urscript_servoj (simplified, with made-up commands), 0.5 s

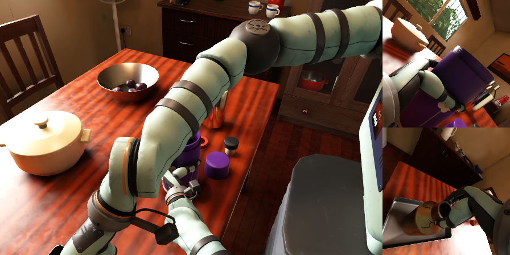R joints 98 -9 -91 53 89 -47 48, 422 282 225, 0 -1 -100, 55 83 0, 37, tips 12 13 105, 17 62 106, 3 62 105. L joints 19 3 -35 66 146 -27 -31, 447 -103 128, -3 -100 3, -100 3 0, 81, tips 13 13 102, 18 -97 98, 4 -98 100. Torso joints 329. Base. Camera 227 407 674, 28 -73 -63, -92 -38 4
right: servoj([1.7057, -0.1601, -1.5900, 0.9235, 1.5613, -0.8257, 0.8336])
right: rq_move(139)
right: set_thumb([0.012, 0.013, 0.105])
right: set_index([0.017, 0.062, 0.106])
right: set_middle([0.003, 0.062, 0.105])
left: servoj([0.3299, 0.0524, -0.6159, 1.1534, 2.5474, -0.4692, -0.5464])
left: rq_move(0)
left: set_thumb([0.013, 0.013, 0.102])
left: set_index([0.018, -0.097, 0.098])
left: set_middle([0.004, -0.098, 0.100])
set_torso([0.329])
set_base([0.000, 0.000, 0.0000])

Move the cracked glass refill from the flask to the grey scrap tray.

right: servoj([1.7018, -0.1644, -1.5922, 0.9194, 1.5568, -0.8227, 0.8344])
right: rq_move(183)
right: set_thumb([0.012, 0.016, 0.105])
right: set_index([0.017, 0.060, 0.106])
right: set_middle([0.003, 0.061, 0.105])
left: servoj([0.3298, 0.0528, -0.6155, 1.1523, 2.5477, -0.4701, -0.5462])
left: set_thumb([0.012, -0.022, 0.105])
left: set_index([0.017, -0.080, 0.103])
left: set_middle([0.005, -0.082, 0.102])
